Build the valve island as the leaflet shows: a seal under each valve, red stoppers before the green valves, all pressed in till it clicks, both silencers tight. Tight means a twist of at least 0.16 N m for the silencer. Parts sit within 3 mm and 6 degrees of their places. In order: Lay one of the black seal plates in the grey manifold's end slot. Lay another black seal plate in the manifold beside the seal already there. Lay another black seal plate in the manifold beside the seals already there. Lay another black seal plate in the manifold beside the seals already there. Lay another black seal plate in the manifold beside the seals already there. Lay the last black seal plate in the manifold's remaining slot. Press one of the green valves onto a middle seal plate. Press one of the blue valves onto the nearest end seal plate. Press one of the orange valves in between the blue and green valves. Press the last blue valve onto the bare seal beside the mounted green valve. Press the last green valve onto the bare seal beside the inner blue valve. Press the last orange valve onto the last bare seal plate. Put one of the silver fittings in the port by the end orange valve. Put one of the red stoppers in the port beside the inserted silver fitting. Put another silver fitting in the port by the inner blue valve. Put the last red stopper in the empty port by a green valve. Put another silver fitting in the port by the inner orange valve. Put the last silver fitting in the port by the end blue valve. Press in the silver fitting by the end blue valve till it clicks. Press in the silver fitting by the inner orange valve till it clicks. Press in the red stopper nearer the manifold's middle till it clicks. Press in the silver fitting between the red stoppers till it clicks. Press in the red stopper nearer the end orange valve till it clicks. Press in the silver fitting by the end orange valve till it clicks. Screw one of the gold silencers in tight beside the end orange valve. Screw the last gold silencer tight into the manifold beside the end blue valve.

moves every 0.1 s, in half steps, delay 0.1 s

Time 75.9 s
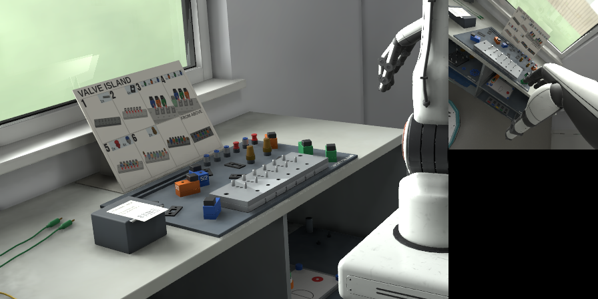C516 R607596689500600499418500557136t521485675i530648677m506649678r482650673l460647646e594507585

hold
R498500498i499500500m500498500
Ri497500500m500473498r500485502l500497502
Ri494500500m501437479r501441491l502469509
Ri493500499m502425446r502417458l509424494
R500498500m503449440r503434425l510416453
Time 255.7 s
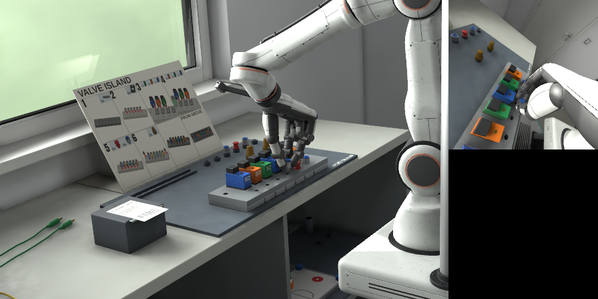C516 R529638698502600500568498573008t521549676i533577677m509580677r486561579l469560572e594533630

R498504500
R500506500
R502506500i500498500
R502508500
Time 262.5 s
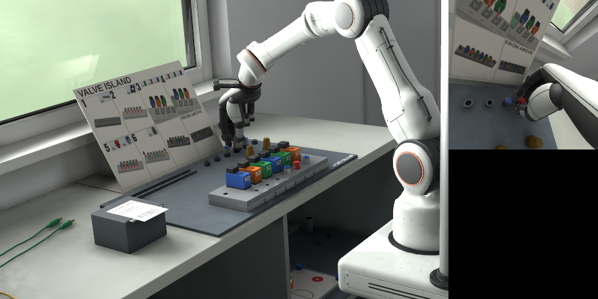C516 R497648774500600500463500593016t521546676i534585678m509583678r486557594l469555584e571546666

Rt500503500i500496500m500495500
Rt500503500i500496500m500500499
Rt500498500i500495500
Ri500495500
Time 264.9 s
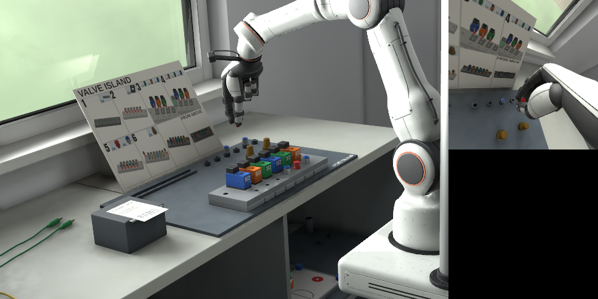C516 R500626763499600501477499597004t522552676i533574677m509580678r486561579l469559572e578539653

R533498382497544496500
R533502382497544496500i499496498
R532500382497544496500
R533500382495544497500
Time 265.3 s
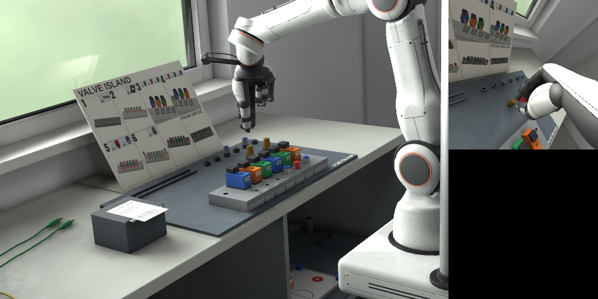C516 R507625738499600502510498599003t522552676i533573677m509580678r485561579l469559572e586534639

R533502382495544495500
R532502384495544495500
R532504386495542497500
R531512393493540497500
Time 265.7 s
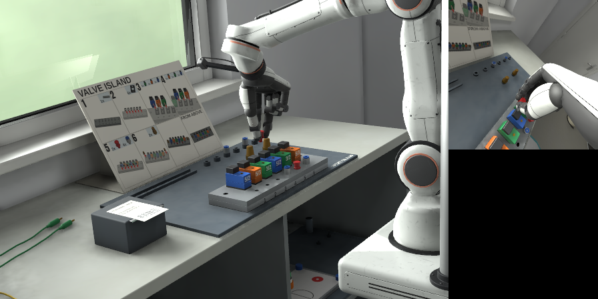C516 R514624713500600503542497591003t522552676i533573677m509580678r485561579l469559572e593533631

R528524406493536497500
R521540425495528497500
R517552448495520497500
R509556472493512497500
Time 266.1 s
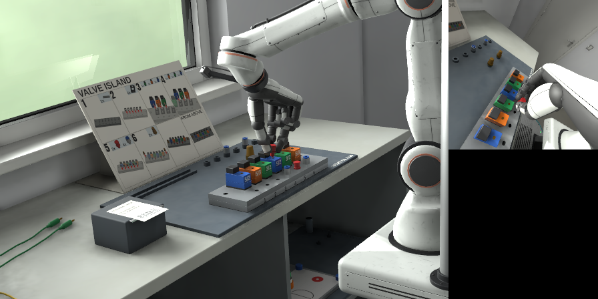C516 R520629693500600503564498577003t522552676i533573677m509580678r485561579l469559572e595533629

R504550487
R503530495
Rt499511497i500497499
hold
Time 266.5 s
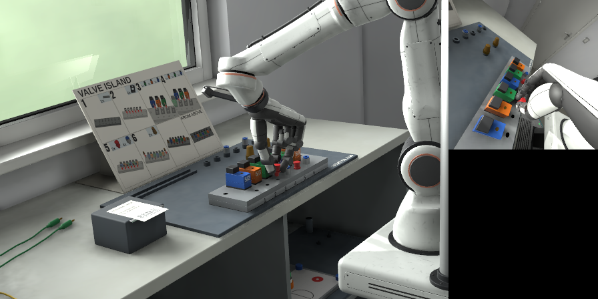C516 R521639689502600501568498573003t522552676i533573677m509580678r485561579l469559572e591533631

Rt498507498i500499500m499494497
hold
hold
R500500502
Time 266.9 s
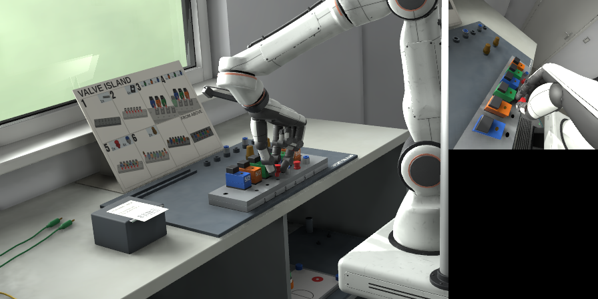C516 R521639689502600500568499573004t521552676i534574677m509580678r485561579l469559572e591533631

hold
R502498502
R502498502
Ri499498499m500493497
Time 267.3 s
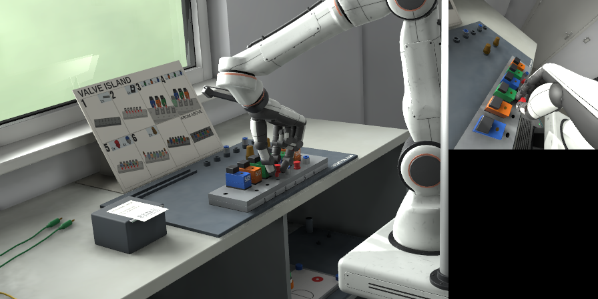C516 R521639689502600500568499573004t521552676i533574677m508580678r485561579l469559572e591533631

Rt499508498
R500500502
R499502504501502496500
R497506505
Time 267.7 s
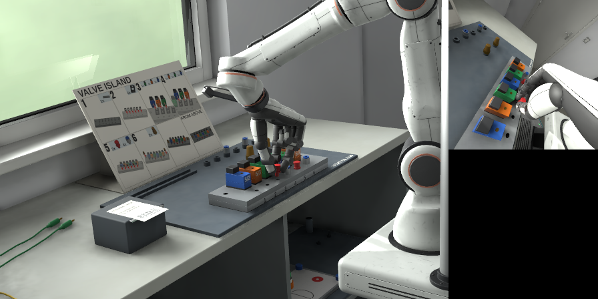C516 R521639689502600500568499573004t521552676i533573677m509580678r485561579l469559572e591533631

R498508502
R502506500
R502508500
R500510502
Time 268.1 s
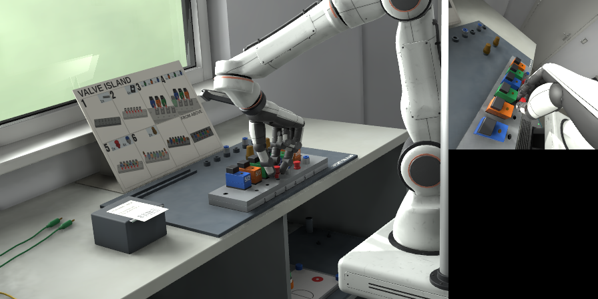C516 R521640690504600501569497572004t521552676i533573677m509580678r485561579l469559572e588534632

R502510502
R502508500t500509498m500492497
Rt500510497i500498499
Rt500511496i500497499
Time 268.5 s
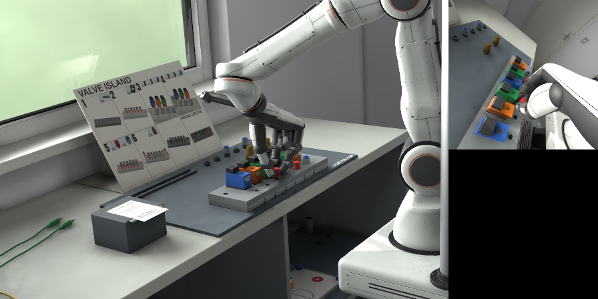C516 R521641690503600501569497572003t521552676i533573677m509580677r485561579l469559572e588534632

hold
Rt499510497
R500500502
R500488500
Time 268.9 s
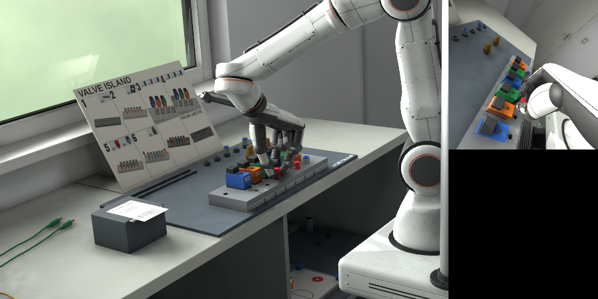C516 R521641690503600501569497572003t521552676i533573677m509580678r485561579l469559572e588534632

R500484500t500511497i499498499m499491496
hold
hold
hold
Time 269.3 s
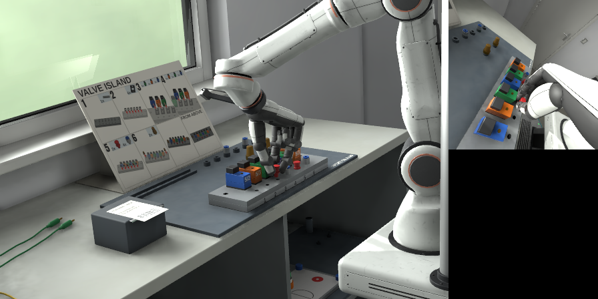C516 R521639690504600501569497572003t521552676i533573677m509580678r485561579l469559572e589534632

R502502502499500494500
R502504502498500488500
R500504502
R500504502
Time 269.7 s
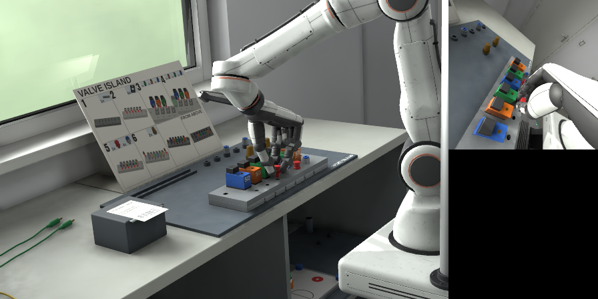C516 R521640690508600500569495573003t521552676i533573677m509580678r485561579l469559572e586534632

R502506500
R502508500
R502510500
R502510500
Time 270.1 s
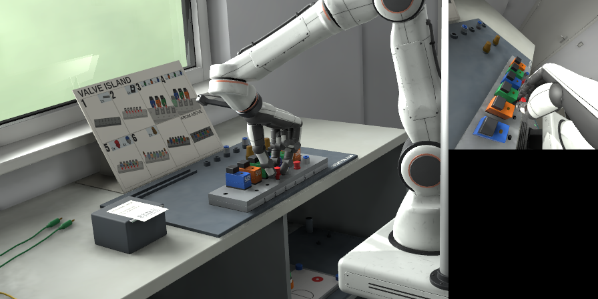C516 R521641690509600500569494573003t521552676i533573677m509580678r485561579l469559572e585534633

hold
hold
hold
hold
Rt499508498i500498500m500493497
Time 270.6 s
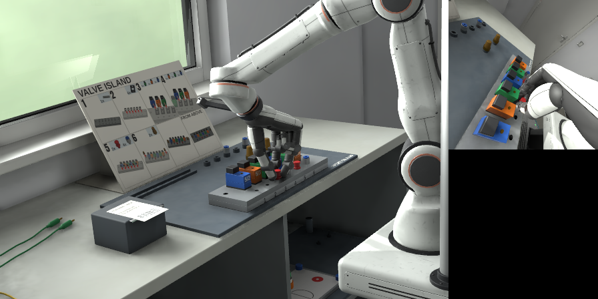C516 R521643690509600500569494572003t521552676i533573677m509580678r485561579l469559572e584534633

Rt500503499i500499500m500498499
Rt500499500i500501500m500501500
Rt500499500m500501500
Rt500498500i500502500m500502500
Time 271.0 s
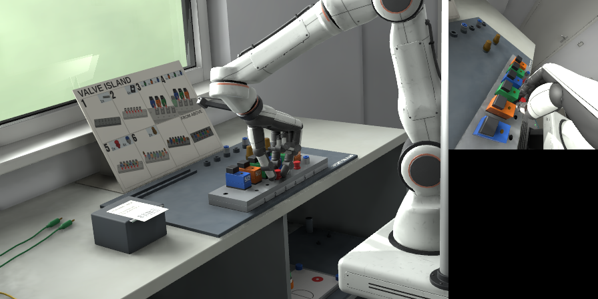C516 R521643690509600500569494572005t521551676i533574677m509581678r485561579l469559572e584534633

Rt500498500i500503500m500502500
Rt500494500i500509500m500506500r500499502l500499502
Ri501513500m500506499
Rt500496500i501514501m500504499r500497508l501497507
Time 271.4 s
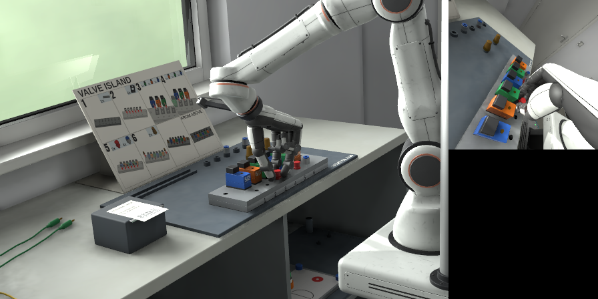C516 R521643690509600500569494573011t521548676i533577676m509584678r485561580l469559573e584534633

Rt500497500i501512502m500501500r500498506l501498505
R500498502i500507502m500499501l502497505
R500486500t501498501r500500503l501498504
R500474500t500497500i500505500m500503500
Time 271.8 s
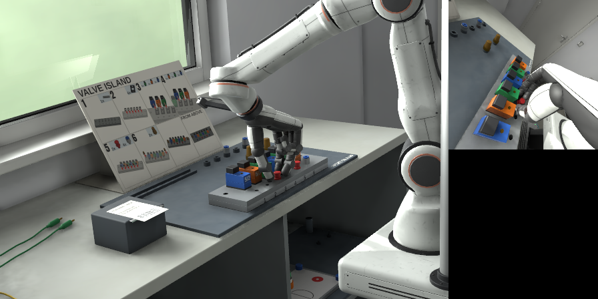C516 R521642690509600500569494572025t521543676i534591678m509588678r486558587l469556579e584534633

R499460504500498500500t500499500r500500503l500500502
R496454513500494500500i500499500r500500503l501501502
R490452532498490500500i500496500r500500503
R481454554498482500500i500495500l500501502
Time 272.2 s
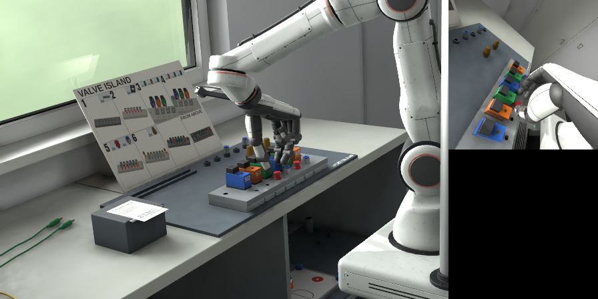C516 R520635691509600500567494574030t521541676i534595678m509591678r486558591l470555583e587534632

R472464578498474502500r500499502
R465478596499468504500i500499500
R463490608501466504500
R460496615501462504500
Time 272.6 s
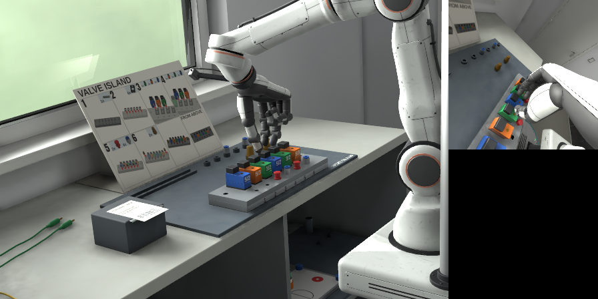C516 R514627707508600499553497585028t521541676i534591678m509591678r486557594l469555585e586534634

R458500615501462506500
R458500617503462508500
R458498615503462508500
R460498613503462508500
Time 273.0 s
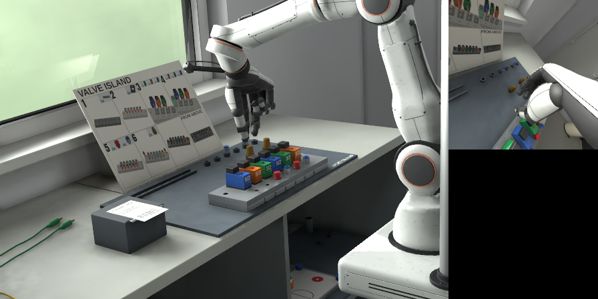C516 R504627732506600498527500596028t521541676i534591678m509591678r486557594l469556585e579536642

R463500608503466508500
R467504596503470508500
R472508580505474507500
R478516567505478507500
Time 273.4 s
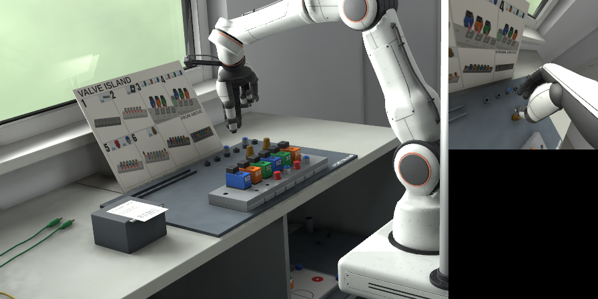C516 R496628755504600498501502600028t521541676i534591678m509591678r486557594l469556585e572541653

R484524546503484506500
R489528528503490504500
R494518511
hold
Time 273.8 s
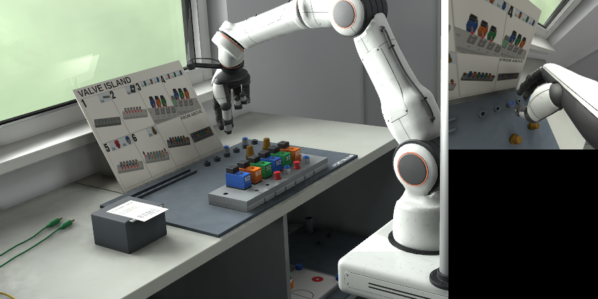C516 R492633766502600499488501599028t521541676i534591678m509591678r486557594l469556585e569545660

R502500498
R502500498
hold
hold
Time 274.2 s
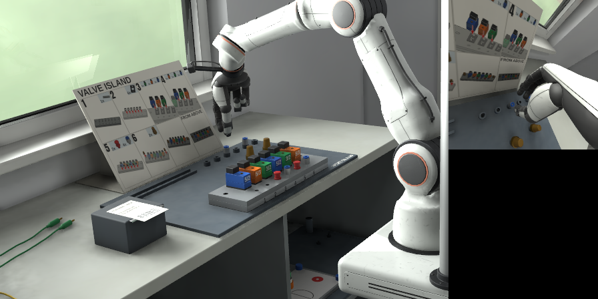C516 R491634766501600500488500599028t521541676i534591678m509591678r486557594l469556585e569545660

hold
R502496498
hold
R502498498
hold
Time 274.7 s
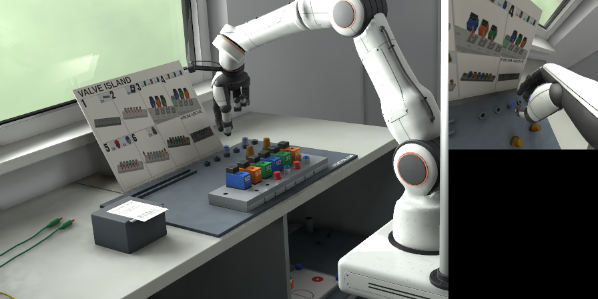C516 R491634766501600500488500599028t521541676i534591678m509591678r486557594l469556585e569544660

hold
R498510498500500502500
R495522497
R493528497500500502500
R495526497
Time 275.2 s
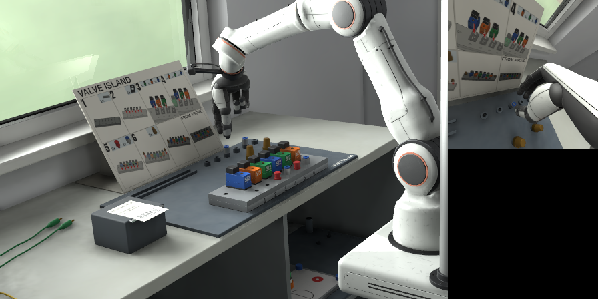C516 R491636766500600500488500599028t521541676i534591678m509591678r486557594l469556585e568545661

R500530498
R502534498
R502530500
R502522498
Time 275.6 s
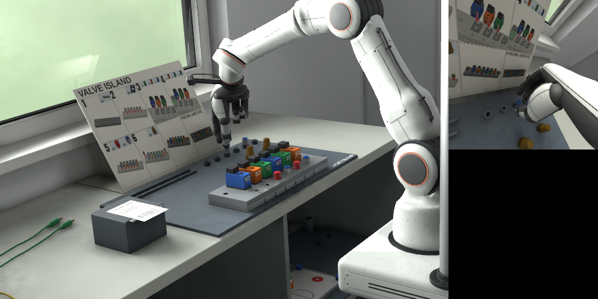C516 R490643766500600500488500599028t521541676i534591678m509591678r486557594l469556585e567546662

R502514500
R502508500
R502504500
hold
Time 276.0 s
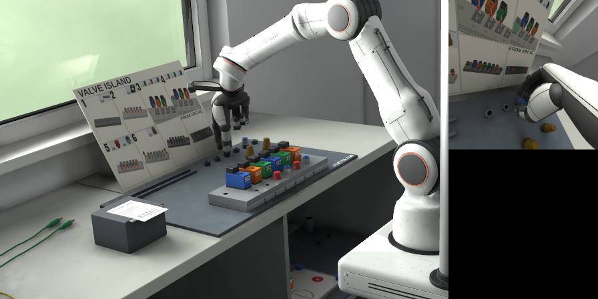C516 R490647766500600500488500599028t521541676i534591678m509591678r486557594l469556585e566547663

hold
Rt500502500i500497500m500497500
Rt500504500i500495500m500495500
Rt500504500i500494500m500495500
Rt500504500i500494500m500495500
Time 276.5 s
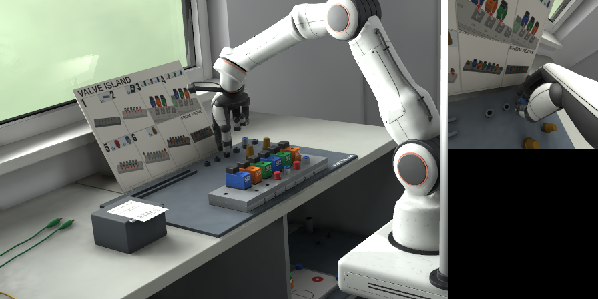C516 R490647766500600500488500599023t521543676i534588678m509588678r486557594l469556585e566547663

Rt500504500i500494500m500495500
Rt500504500i500494500m500495500
Rt500504500i500494500m500495500
Rt500499500i500494500m500500499
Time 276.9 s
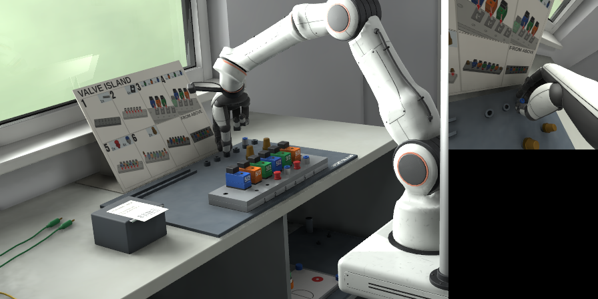C516 R490647766500600500488500599012t521548677i534580678m509582678r486557594l469556585e566547663

R502498498t500502499i500498499m500498499
Rt500508498i499498498m500496498r500501497l501500498
Rt501512497i499498498m500494498r500500496l501501496
Rt501510497i499497499r500500496
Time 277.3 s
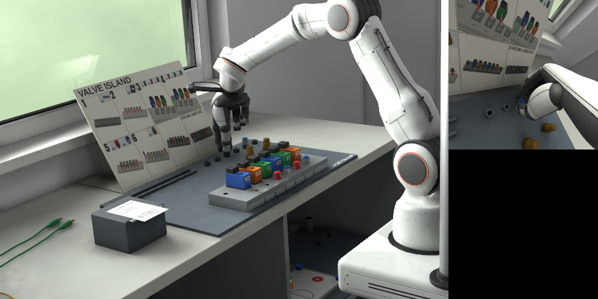C516 R490647766500600500488500599009t521549676i534577678m509581678r486557592l470556583e566547663

Ri499496499r500500496l501501496
Rr500500496l501501497
Rt500508498r500501496l501501497
Rr500501496l500501497
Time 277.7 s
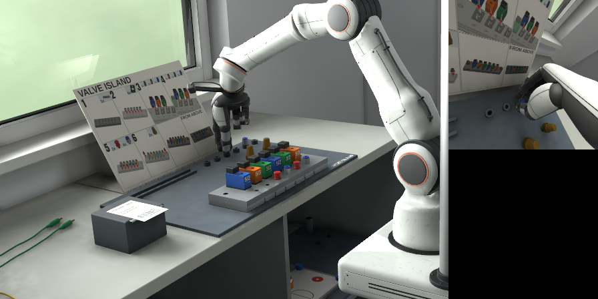C516 R490647766500600500488500599008t522550676i534577678m509581678r486557588l470557579e566547663

hold
R502496500r500501496l500501497
R502482500
R502464498r499501497l500501497
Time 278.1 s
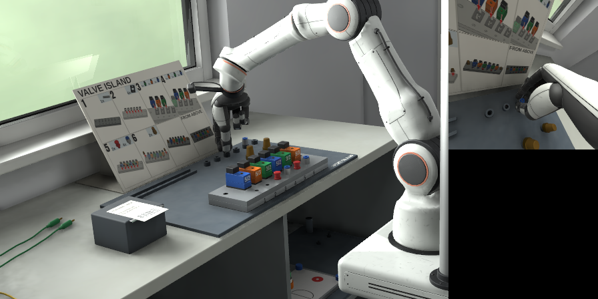C516 R490647766500600500488500599008t522550676i534577678m509581678r486558583l470558575e566547663

R502446498
R501434494i499497499r499502498
R508426474500508500500
R515426448500516500500
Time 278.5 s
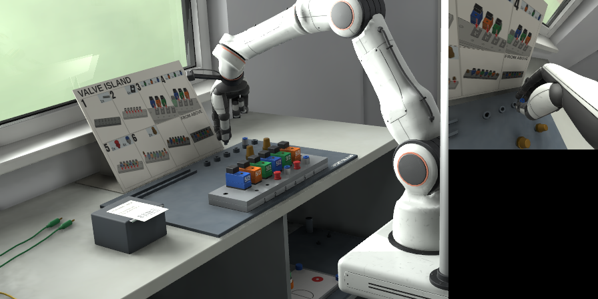C516 R490637765500600501488499599008t522550676i534577678m509581678r486559580l469559573e568545660

R524444418500522498500t500510497m499494497r500501499
R532466395498530498500t500511497i499496498m499493497
R534486384498534498500t501512496i499495498
R535496382498534498500t501513496m500492497r500501500
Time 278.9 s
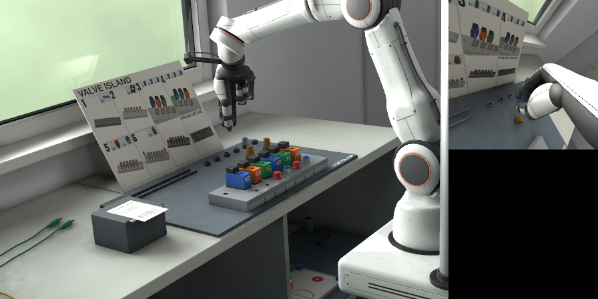C516 R494625749499600501505499600008t522550676i533577678m509581678r486560579l469559572e575539649

R535502382497534496500
R535502380497534496500
R535500380495536497500
R535500380495536497500
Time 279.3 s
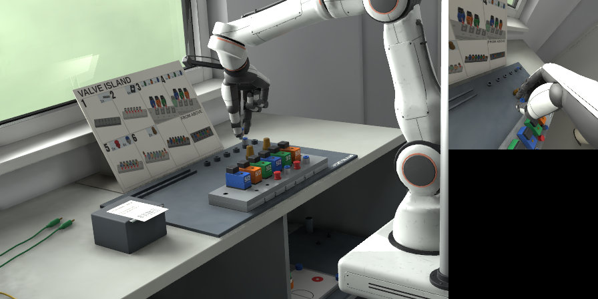C516 R502624724499600503530498595007t522551676i534577678m509581678r486561580l469559572e583535637

R535502380495534497500
R535506382495534497500
R533514392493532497500
R528524408493528497500
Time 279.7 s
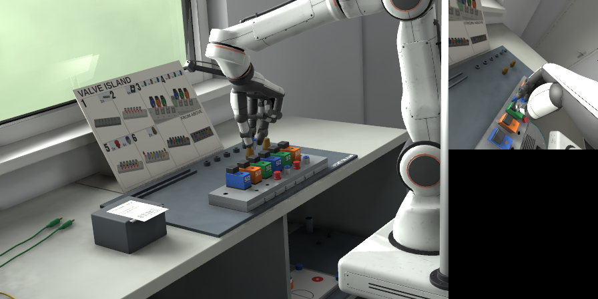C516 R509624699499600503554498584007t522551676i534577678m509581678r486561580l469559572e590533631

R522540429495522495500
R515550448495516497500
R511554472
R506546489
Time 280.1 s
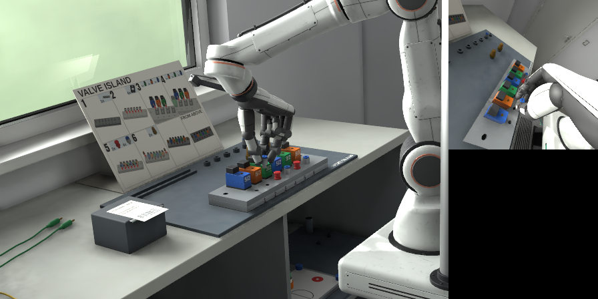C516 R514632682501600502567498574007t522551676i534577678m509581678r486561580l469559572e590533630

R504528497498502498500
hold
Rt499510498i499496499m499493497
R502498500t499508498i499497499
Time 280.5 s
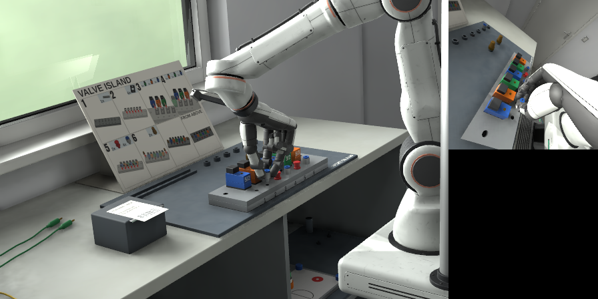C516 R515638681502600501568498573007t522551676i534577678m509581678r486561580l469559572e587534631

R502500500498500500500
R500504502498500498500m500494497
R499508504495500495500
R498510502
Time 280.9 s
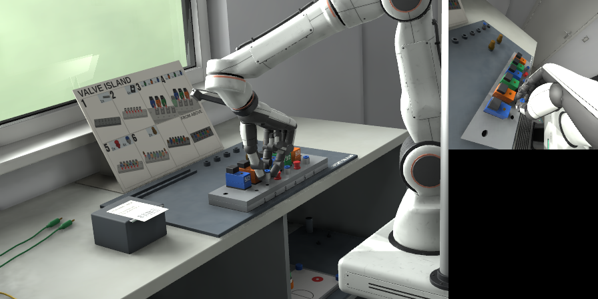C516 R515639681502600500568499573007t522550676i533577678m509581678r486561580l469559572e587534631

R500508500
R502508500
R502508500
hold
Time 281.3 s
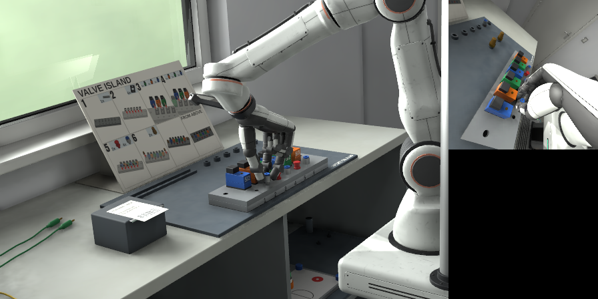C516 R514641681504600498568499573008t522550676i533577678m509581678r486561580l469559572e585534632

hold
hold
hold
R502500502
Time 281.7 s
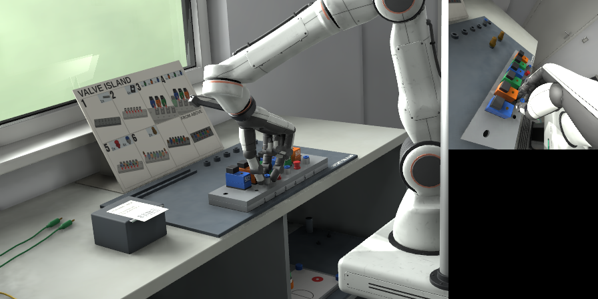C516 R514641681504600498568499573008t522550676i533577678m509581678r486561580l469559572e584534632

hold
R502500502
hold
hold
